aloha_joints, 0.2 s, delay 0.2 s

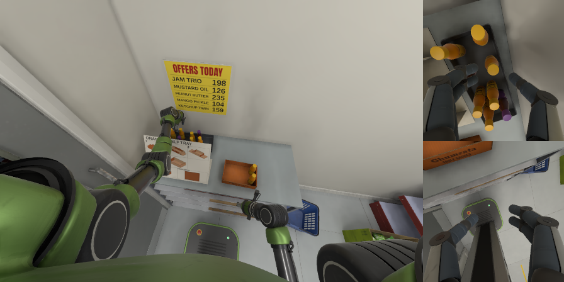R joints -12 -40 137 27 -74 110, 264 -158 161, 15 -15 -98, -25 -96 11, 53, tips 0 -36 145, 12 34 147, -12 34 147. L joints 13 36 53 23 -49 135, 754 356 153, 12 12 -99, 93 -35 7, 53, tips 0 36 145, 12 -35 146, -12 -35 146. Torso joints 812. Base. Camera 105 12 948, 57 9 -82, 16 -99 0
[0.227, 0.631, 0.919, 0.394, -0.847, 2.353, 0.42, 0.000, 0.036, 0.145, 0.012, -0.035, 0.146, -0.012, -0.035, 0.146, -0.216, -0.693, 2.392, 0.465, -1.300, 1.925, 0.42, 0.000, -0.036, 0.145, 0.012, 0.034, 0.147, -0.012, 0.034, 0.147, 0.812, 0.000, 0.000, 0.000]

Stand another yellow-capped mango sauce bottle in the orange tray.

[0.227, 0.653, 0.857, 0.405, -0.807, 2.332, 0.35, 0.000, 0.031, 0.145, 0.012, -0.030, 0.146, -0.012, -0.031, 0.146, -0.216, -0.693, 2.391, 0.465, -1.300, 1.925, 0.43, 0.000, -0.036, 0.145, 0.012, 0.034, 0.147, -0.012, 0.034, 0.147, 0.812, 0.000, 0.000, 0.000]
